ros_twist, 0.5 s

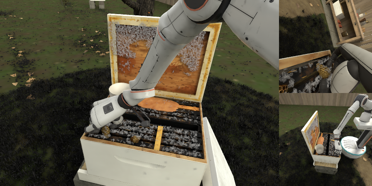R 524 527 638, 36 24 -90, -57 82 -1, 27, tips 23 33 154, 23 101 156, 9 62 106, -14 57 94, -31 55 85. Camera -20 262 1220, 82 17 -55, 22 -98 2

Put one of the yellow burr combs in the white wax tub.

twist: {linear: {x: 0.001, y: 0.001, z: 0.001}, angular: {x: 0.00, y: 0.00, z: 0.00}}
gripper: {position: 0.018}
thumb: {thumb_x: 0.001, thumb_y: 0.013, thumb_z: 0.000}
index: {index_x: 0.002, index_y: -0.010, index_z: -0.001}
middle: {middle_x: 0.000, middle_y: 0.000, middle_z: 0.000}
ring: {ring_x: 0.000, ring_y: 0.000, ring_z: 0.000}
little: {little_x: 0.000, little_y: 0.000, little_z: 0.000}
